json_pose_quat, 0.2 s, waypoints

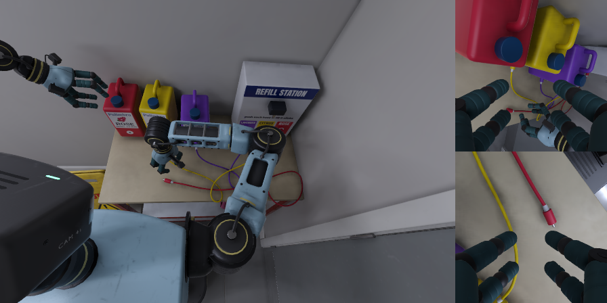R 369 -52 110, -1 2 -100, -74 67 2, 27, tips 19 -22 131, 19 22 131, -19 22 131, -19 -22 132. L 517 152 301, 19 -62 -76, 21 -73 65, 44, tips 19 30 131, 19 -30 131, -19 -30 131, -19 30 131. Base. Camera 56 -185 841, 45 -11 -89, -3 -99 11
{"right": {"position": [0.369, -0.052, 0.110], "rotation": [0.001, -0.403, 0.915, 0.009], "gripper": 0.027, "thumb": [0.019, -0.022, 0.131], "index": [0.019, 0.022, 0.131], "middle": [-0.019, 0.022, 0.131], "ring": [-0.019, -0.022, 0.132]}, "left": {"position": [0.517, 0.152, 0.301], "rotation": [0.341, 0.929, 0.134, 0.053], "gripper": 0.044, "thumb": [0.019, 0.030, 0.131], "index": [0.019, -0.030, 0.131], "middle": [-0.019, -0.030, 0.131], "ring": [-0.019, 0.030, 0.131]}, "base": [0.000, 0.000, 0.000]}

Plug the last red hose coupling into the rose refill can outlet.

{"right": {"position": [0.342, -0.065, 0.102], "rotation": [-0.002, -0.493, 0.870, 0.005], "thumb": [0.019, -0.021, 0.132], "middle": [-0.019, 0.022, 0.132]}, "left": {"position": [0.504, 0.197, 0.301], "rotation": [0.337, 0.930, 0.137, 0.049]}}
